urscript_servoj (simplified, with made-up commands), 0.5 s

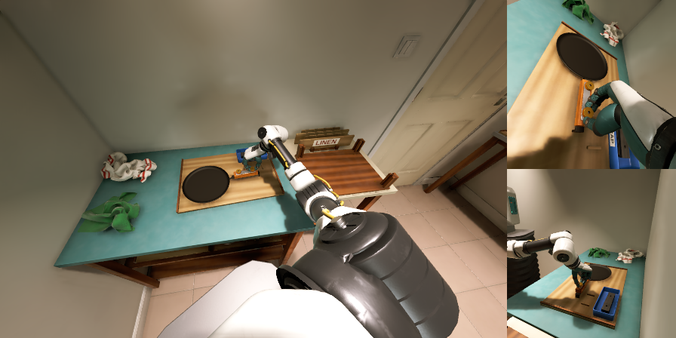R joints 27 35 75 62 -82 -54, 512 -409 873, -1 -1 -100, 68 73 -1, 16, tips 14 31 124, 24 62 124, 7 61 124, -10 42 56, -22 42 51. Torso joints 391. Base. Head -38 47. Camera 61 -56 1493, 53 -42 -74, -62 -79 1
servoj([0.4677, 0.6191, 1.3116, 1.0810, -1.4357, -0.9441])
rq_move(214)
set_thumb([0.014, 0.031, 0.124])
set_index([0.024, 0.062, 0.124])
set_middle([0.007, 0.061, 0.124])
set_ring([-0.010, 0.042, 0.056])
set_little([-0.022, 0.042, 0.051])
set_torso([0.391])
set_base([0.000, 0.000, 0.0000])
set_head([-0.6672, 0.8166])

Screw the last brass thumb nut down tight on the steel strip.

servoj([0.2437, 0.5459, 1.6181, 0.5627, -1.1948, -0.0301])
rq_move(253)
set_thumb([0.020, 0.065, 0.108])
set_index([0.021, 0.046, 0.118])
set_middle([0.006, 0.047, 0.118])
set_ring([-0.011, 0.043, 0.056])
set_base([0.000, 0.000, -0.0002])
set_head([-0.6649, 0.8162])
